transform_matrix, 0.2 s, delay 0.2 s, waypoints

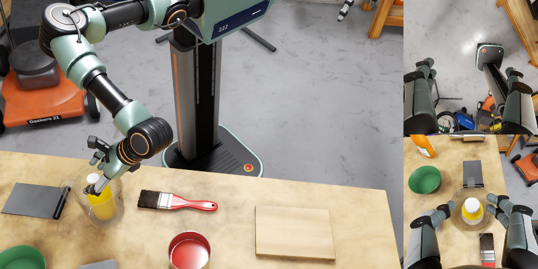R 316 -634 186, -48 -48 -74, -71 71 0, 57, tips 0 -37 146, 12 37 147, -12 37 147. L 314 325 258, 0 0 -100, 0 -100 0, 126, tips 0 75 145, 12 -74 147, -12 -74 147. Camera 884 -741 969, -50 39 -77, 61 79 0
right matrix: -0.518 -0.707 -0.481 0.316 -0.523 0.707 -0.477 -0.634 0.677 0.005 -0.736 0.186; gripper: 0.057; thumb: 0.000 -0.037 0.146; index: 0.012 0.037 0.147; middle: -0.012 0.037 0.147
left matrix: 1.000 0.000 -0.002 0.314 0.000 -1.000 0.001 0.325 -0.002 -0.001 -1.000 0.258; gripper: 0.126; thumb: 0.000 0.075 0.145; index: 0.012 -0.074 0.147; middle: -0.012 -0.074 0.147

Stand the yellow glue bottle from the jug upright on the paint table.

right matrix: -0.518 -0.708 -0.480 0.315 -0.522 0.706 -0.478 -0.635 0.677 0.003 -0.736 0.169; gripper: 0.055; thumb: 0.000 -0.037 0.145; index: 0.012 0.036 0.146; middle: -0.012 0.036 0.146
left matrix: 1.000 0.001 0.000 0.313 0.001 -1.000 -0.001 0.326 0.000 0.001 -1.000 0.258
